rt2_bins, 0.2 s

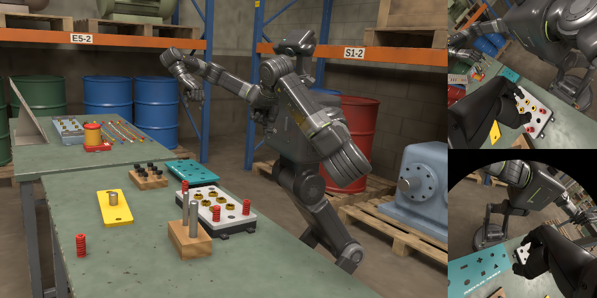R 344 -266 336, 0 0 -100, -74 67 0, 27, tips 15 17 124, 16 76 126, 6 43 74, -10 40 66, -21 39 60. L 253 240 338, 0 0 -100, 25 97 0, 20, tips 15 -22 124, 15 -71 126, 6 -43 74, -10 -41 66, -21 -39 60. Base. Camera 770 1225 589, -34 -90 -27, -94 34 5

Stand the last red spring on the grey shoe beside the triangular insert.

0 128 128 128 128 128 128 182 128 128 128 128 128 128 128 128 128 128 128 128 128 128 128 128 128 128 128 128 128 202 128 128 128 128 128 128 128 128 128 128 128 128 128 128 128 131 127 111
